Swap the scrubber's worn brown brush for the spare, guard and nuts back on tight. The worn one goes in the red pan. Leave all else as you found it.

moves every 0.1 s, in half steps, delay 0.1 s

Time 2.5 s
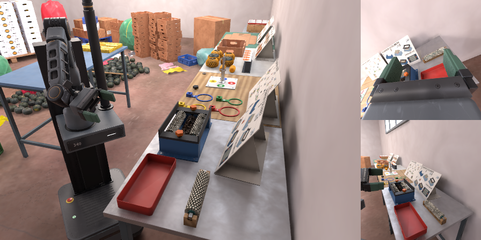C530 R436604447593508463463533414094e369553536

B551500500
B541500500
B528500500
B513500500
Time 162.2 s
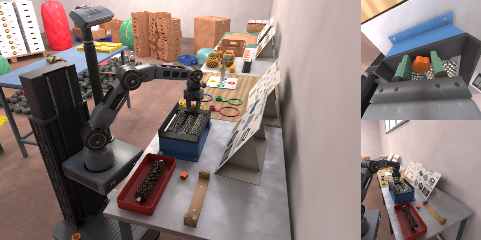C530 R518664560500600500594500466043e442602522

R500500500500394500500
R500500500502394500500
R500500500500394500500
R500500500500394500500
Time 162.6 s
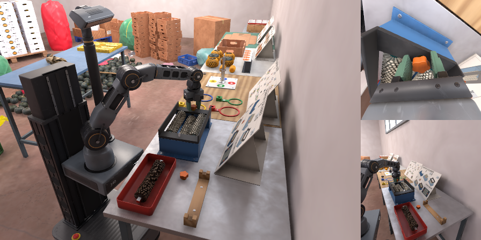C530 R518664560500600500589500545043e443602522

R500500500500392502500
R500500498500394502500
R500500500500394500500
R500498500502394500500
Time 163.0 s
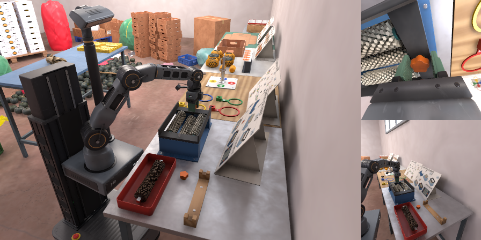C530 R518664560500600500529500596043e443603522

R500500500500392500500
R500500498500392500500
R500500500500392500500
R500500500500392500500
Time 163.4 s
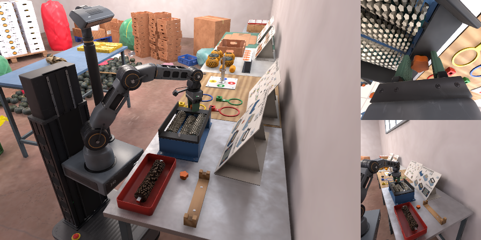C530 R518664560500600500452500587043e443602522

R500500500500394502500
R500500500500394502500
R500500500500392500500
R500500500502392500500
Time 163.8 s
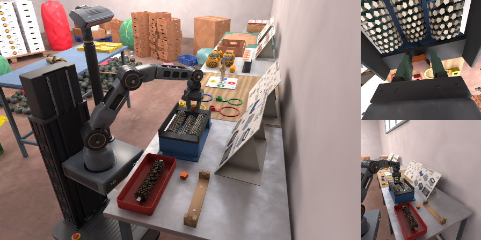C530 R518664560500600500403500525043e443603522

R500498500502392500500
R500500498500394500500
R498500500500392500500
R500500500500394500500
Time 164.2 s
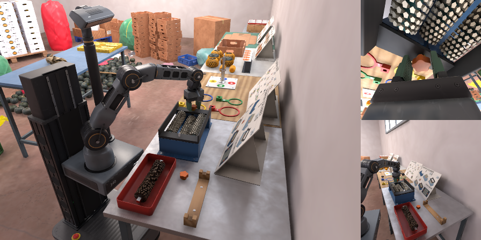C530 R518664560500600500415500447043e443603522

R500500500500392500500
R500500500500392500500
R500500500500400500500
R500500500500438500500
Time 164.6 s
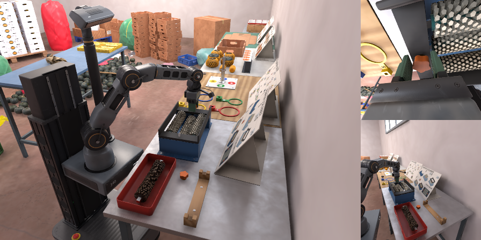C530 R518664560500600500479500402043e443603522

hold
R500500500500498500500
R500500500502500500460
R500500498500500500460
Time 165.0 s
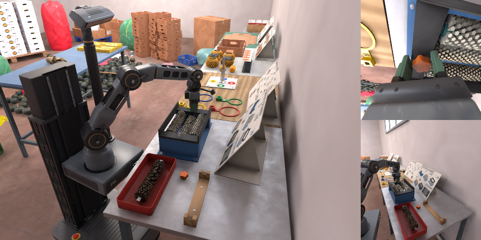C530 R518664560500600499507499400043e443603522

R500498498500500500460
hold
R500500500
R500500502500500500465
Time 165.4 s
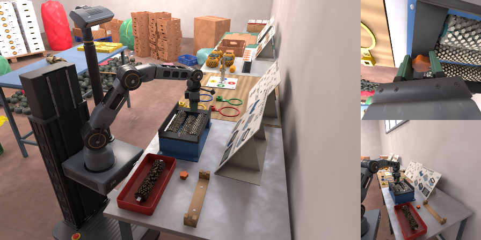C530 R518664560500600500507500400035e443602522

hold
hold
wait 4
R500500502500546500500
R500500502500590500500
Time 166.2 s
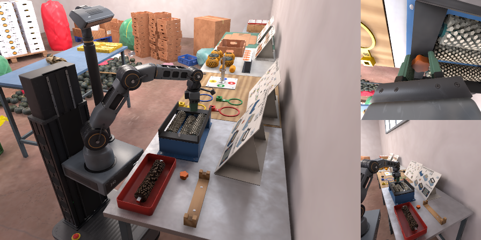C530 R518664560500600500503500400034e443602522

R500500502500606500500
R500500502500608500500
R500500502500610500500
R500500502500608500500
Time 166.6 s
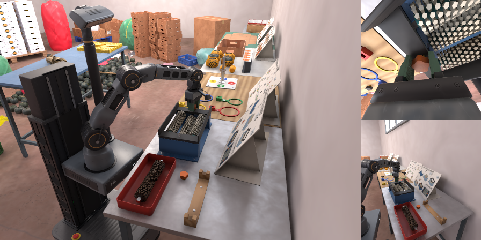C530 R518664560500600500431500428034e443602522

R500500502500608500500
R500500502500610500500
R500500502498608500500
R500500502498608500500
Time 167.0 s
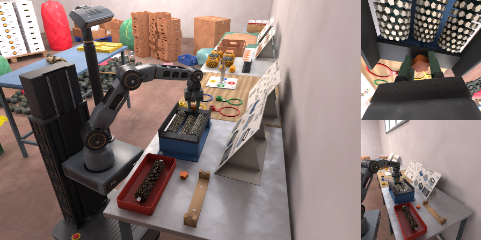C530 R518664560500600500400500499034e443602522

R501500504498610500500
R501500504500610500500
R501500504500608500500
R500500502500608500500
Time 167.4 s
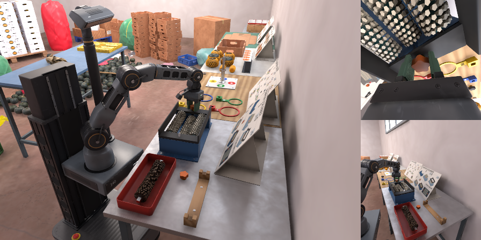C530 R518664560500600500430500572034e443602522

R500500502500610500500
R500500502498610500500
R500500502498608500500
R500500502498608500500
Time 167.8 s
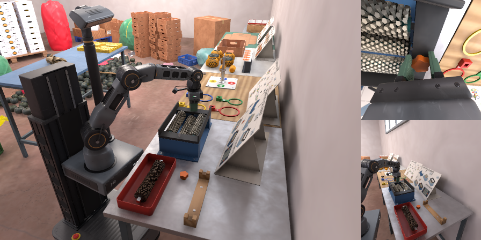C530 R518664560500600500504500600034e442602522

R500500502498608500500
R500500502498610500500
R500500502498608500500
R500500502498608500500
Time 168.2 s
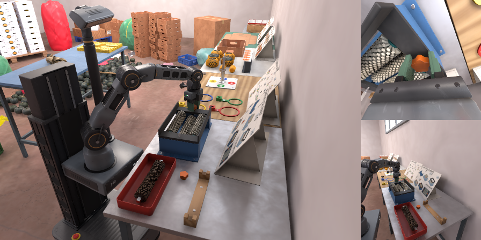C530 R518664560500600500575499566034e442602522

R500500502498608500500
R500500502498608500500
R500500502498610500500
R500500502498608500500
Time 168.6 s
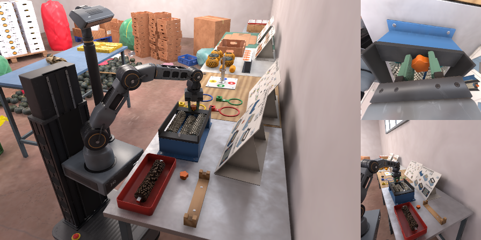C530 R518664560501600500600499492034e442602522

R500500502500610500500
R500500502500602500510
R500500502500564500509
hold
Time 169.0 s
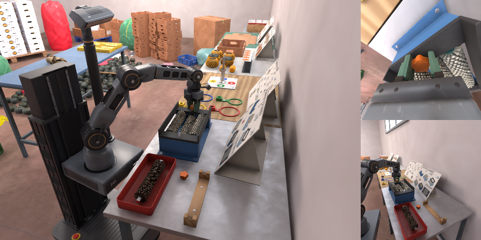C530 R518664560500600500567500426034e442602522

hold
hold
hold
R500500500500494500500
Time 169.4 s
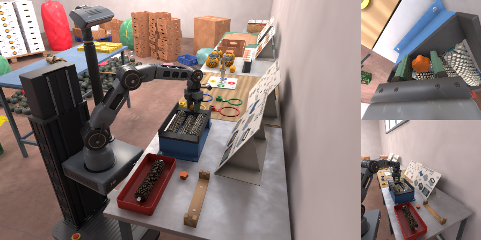C530 R518664560500600500565500424043e443602522

R500500500500456500500
R500500500500416500500
R500500500500398500500
R500500500500392502500
